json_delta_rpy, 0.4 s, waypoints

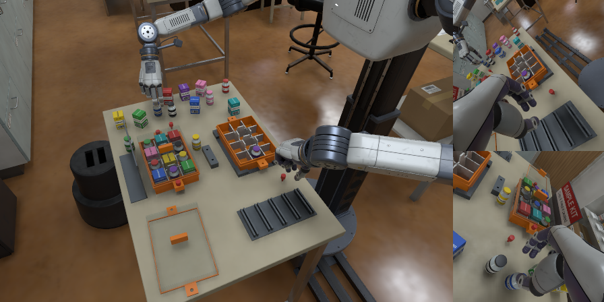R 596 -339 87, 1 2 -100, 32 95 2, 36, tips 15 22 124, 24 72 125, 6 72 125, -10 40 66, -21 39 59. L 389 199 153, 0 0 -100, 9 100 0, 16, tips 15 -32 125, 24 -62 126, 6 -62 125, -10 -40 66, -21 -39 59. Base. Camera 769 579 761, -30 -62 -72, -90 43 0

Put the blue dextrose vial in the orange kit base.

{"right": {"position": {"x": 11.5, "y": -20.7, "z": -11.5}, "rotation": {"roll": -0.5, "pitch": 0.2, "yaw": 0.8}, "thumb": {"thumb_x": 0.1, "thumb_y": 0.1, "thumb_z": 0.0}, "index": {"index_x": 0.1, "index_y": 0.7, "index_z": 0.0}, "middle": {"middle_x": 0.0, "middle_y": -0.1, "middle_z": 0.0}, "ring": {"ring_x": -0.1, "ring_y": -0.1, "ring_z": 0.0}, "little": {"little_x": -0.3, "little_y": 0.0, "little_z": -0.6}}, "left": {"position": {"x": -1.0, "y": -0.5, "z": 0.1}, "rotation": {"roll": -0.6, "pitch": 0.1, "yaw": 0.0}, "grip": 0.17, "thumb": {"thumb_x": 0.0, "thumb_y": -0.1, "thumb_z": 0.0}, "index": {"index_x": -0.1, "index_y": -0.2, "index_z": -0.2}, "middle": {"middle_x": -0.2, "middle_y": -0.4, "middle_z": -0.2}, "ring": {"ring_x": -0.1, "ring_y": -0.1, "ring_z": -0.7}, "little": {"little_x": 0.3, "little_y": 0.0, "little_z": 0.0}}, "base": {"forward": 0.0, "left": -0.3, "turn_left": 0.0}}
